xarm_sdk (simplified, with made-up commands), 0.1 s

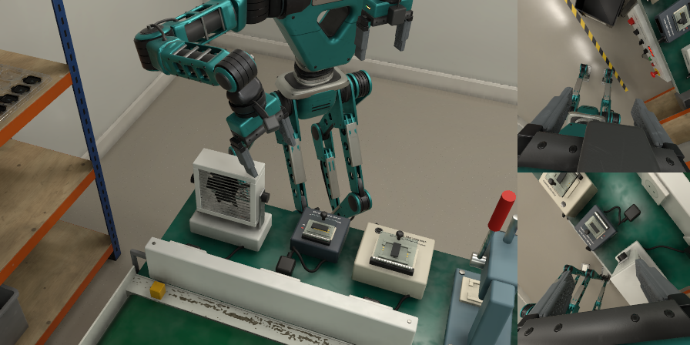R 476 -368 996, 11 30 -95, 26 -93 -26, 94. L 345 -37 1094, 0 0 -100, 0 -100 0, 94. Camera 1281 -762 1741, -68 31 -66, 41 91 1
right.set_servo_cartesian([476.2, -368.1, 995.5, -164.6, -10.2, 13.0])
right.set_gripper_position(850)
left.set_servo_cartesian([345.3, -36.6, 1093.8, 180.0, 0.0, 0.1])
left.set_gripper_position(850)

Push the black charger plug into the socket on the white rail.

right.set_servo_cartesian([501.0, -359.8, 992.7, -167.5, -6.3, -0.3])
left.set_servo_cartesian([345.2, -36.6, 1093.9, 180.0, 0.0, 0.1])
